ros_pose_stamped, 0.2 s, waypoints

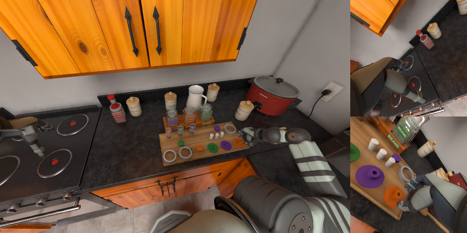R 305 -560 60, 1 0 -100, 95 -31 1, 36, tips 12 15 105, 20 64 105, 5 64 106, -8 34 55. L 471 230 351, 0 0 -100, -100 0 0, 81, tips 13 10 103, 18 -89 104, 3 -89 105, -11 -90 102. Base. Camera 124 -36 668, 62 -29 -73, -43 -90 0
right_pose: {position: {x: 0.3046, y: -0.5602, z: 0.0602}, orientation: {x: 0.808, y: 0.589, z: 0.003, w: 0.001}}
right_gripper: {position: 0.0364}
right_thumb: {thumb_x: 0.0120, thumb_y: 0.0148, thumb_z: 0.1047}
right_index: {index_x: 0.0200, index_y: 0.0639, index_z: 0.1052}
right_middle: {middle_x: 0.0053, middle_y: 0.0639, middle_z: 0.1055}
right_ring: {ring_x: -0.0085, ring_y: 0.0337, ring_z: 0.0553}
left_pose: {position: {x: 0.4714, y: 0.2298, z: 0.3507}, orientation: {x: -0.707, y: 0.707, z: 0.001, w: 0.000}}
left_gripper: {position: 0.0806}
left_thumb: {thumb_x: 0.0126, thumb_y: 0.0103, thumb_z: 0.1033}
left_index: {index_x: 0.0177, index_y: -0.0890, index_z: 0.1043}
left_middle: {middle_x: 0.0034, middle_y: -0.0895, middle_z: 0.1053}
left_ring: {ring_x: -0.0106, ring_y: -0.0901, ring_z: 0.1021}
base: {forward: 0.0000, left: 0.0000, turn_left: 0.000}

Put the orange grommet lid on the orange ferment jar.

right_pose: {position: {x: 0.3083, y: -0.5598, z: 0.0567}, orientation: {x: 0.808, y: 0.589, z: 0.003, w: 0.001}}
right_gripper: {position: 0.0359}
right_thumb: {thumb_x: 0.0126, thumb_y: 0.0167, thumb_z: 0.1047}
right_index: {index_x: 0.0200, index_y: 0.0629, index_z: 0.1052}
right_middle: {middle_x: 0.0054, middle_y: 0.0637, middle_z: 0.1055}
right_ring: {ring_x: -0.0085, ring_y: 0.0336, ring_z: 0.0550}
base: {forward: -0.0001, left: 0.0000, turn_left: 0.000}
